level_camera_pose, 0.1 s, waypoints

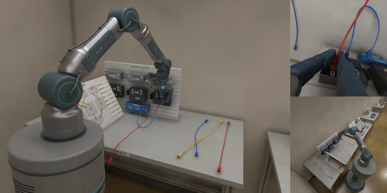R 131 443 1277, 10 97 23, -91 0 40, 9. Base. Camera 593, 1 31 95, 100 -3 0
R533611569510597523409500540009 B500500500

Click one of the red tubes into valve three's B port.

R533610569510596525408500540000
